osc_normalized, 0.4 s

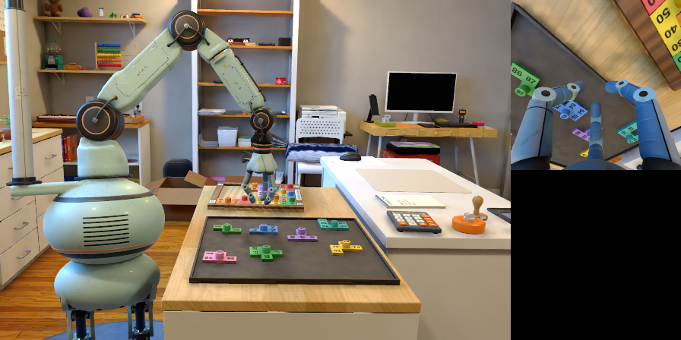R -151 -470 797, 1 1 -100, -8 -100 -1, 34, tips 0 -25 146, 22 12 146, -21 12 147. Base. Camera -1521 -6 1197, 93 -30 -21, -30 -95 2

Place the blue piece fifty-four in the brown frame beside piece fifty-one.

[-0.534, 0.136, -0.029, -0.002, 0.004, 0.007, 0.52, 0.000, 0.000, 0.000, 0.000, 0.000, 0.000, 0.000, 0.000, 0.000, 0.000, 0.000, 0.000]
